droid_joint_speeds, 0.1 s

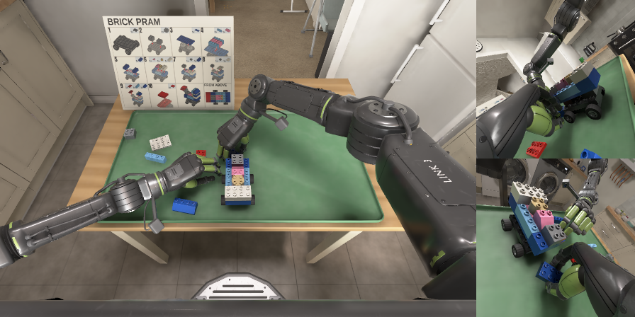R joints 75 7 -97 47 123 -72 -94, 499 13 27, 0 0 -100, -56 83 0, 29, tips 15 22 125, 24 66 125, 6 66 126, -10 40 66, -21 39 60. L joints 26 54 -65 107 5 11 41, 417 70 50, 36 -60 -72, -37 62 -70, 12, tips 15 -33 125, 24 -60 125, 6 -60 125, -10 -40 66, -21 -39 59. Torso joints 456. Base. Head 0 55. Camera 95 2 594, 57 0 -82, 0 -100 0

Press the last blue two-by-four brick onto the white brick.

[0.00, 0.00, 0.00, 0.00, 0.00, 0.00, 0.00, 0.88, 0.015, 0.114, -0.055, -0.006, -0.056, -0.024, 0.000, -0.056, -0.025, 0.000, 0.000, -0.010, 0.000, 0.000, -0.010, 0.00, 0.00, 0.00, 0.00, 0.00, 0.00, 0.00, 0.87, 0.000, 0.000, 0.000, 0.000, 0.000, 0.000, 0.000, 0.000, 0.000, 0.000, 0.000, 0.000, 0.000, 0.000, 0.000, 0.000, 0.000, 0.000, 0.00, 0.00, 0.00]
